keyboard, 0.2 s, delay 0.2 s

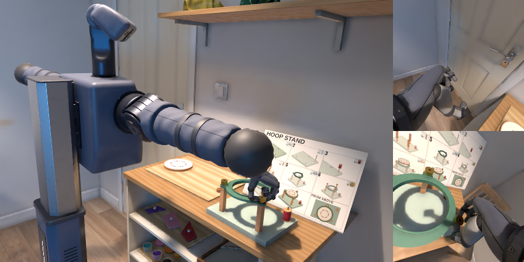R 234 471 875, 0 100 0, 98 0 21, 10, tips 18 29 106, 19 64 108, 6 43 67, -9 40 60, -21 40 54. L -357 388 1522, 64 71 31, 44 0 -90, 39, tips 15 -10 115, 15 -84 116, 6 -43 74, -10 -40 66, -21 -39 60. Base. Camera 600, 1 26 96, 100 -4 0

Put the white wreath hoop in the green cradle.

R> e8 x10 thumb 1 2 -1 index 0 -1 0 middle 0 1 -1 ring -1 1 -1 little 0 1 -1
